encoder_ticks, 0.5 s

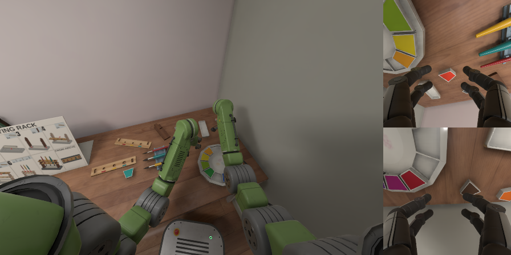R joints -13 26 27 63 102 143 104, 624 -160 90, 14 -33 -93, 91 41 0, 60, tips 18 -38 146, 18 38 146, -18 37 146, -18 -38 147. L joints -20 -9 49 85 123 134 57, 528 71 89, 35 1 -94, 0 100 1, 60, tips 18 38 146, 18 -39 146, -18 -38 146, -18 37 146. Torso joints 645. Base. Camera 112 8 709, 66 8 -75, 12 -99 0
1895,2344,2352,2765,3208,3672,3236,60,18,-38,146,18,38,146,-18,37,146,-18,-38,147,1824,1944,2604,3021,3449,3567,2700,60,18,38,146,18,-39,146,-18,-38,146,-18,37,146,645,0,0,2048

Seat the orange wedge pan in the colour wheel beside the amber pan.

1893,2332,2364,2772,3198,3682,3227,61,18,-38,146,18,39,146,-18,38,146,-18,-38,147,1821,1935,2610,3029,3444,3572,2698,61,18,38,146,18,-39,146,-18,-38,146,-18,37,146,645,98,-16,2174
